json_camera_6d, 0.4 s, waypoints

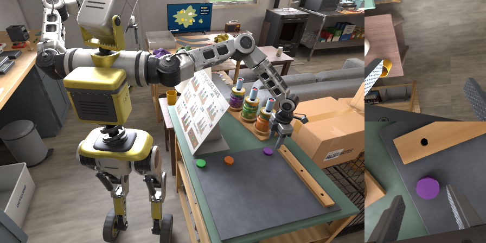R 421 89 969, -1 78 62, 10 62 -78, 57. L -305 -437 1154, -1 78 62, -99 -7 8, 110. Base. Camera 1530, 1 -78 -62
{"right": {"position": [0.421, 0.089, 0.969], "rotation": [0.995, -0.056, 0.081, 0.098, 0.621, -0.778], "gripper": 0.057}, "left": {"position": [-0.305, -0.437, 1.154], "rotation": [-0.109, 0.616, -0.780, -0.994, -0.073, 0.081], "gripper": 0.110}, "base": [0.000, 0.000, 0.000]}

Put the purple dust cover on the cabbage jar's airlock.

{"right": {"position": [0.408, 0.136, 1.004], "rotation": [0.995, -0.057, 0.081, 0.099, 0.614, -0.783], "gripper": 0.057}, "left": {"position": [-0.305, -0.437, 1.154], "rotation": [-0.109, 0.616, -0.780, -0.994, -0.073, 0.081], "gripper": 0.110}, "base": [0.000, 0.000, 0.000]}
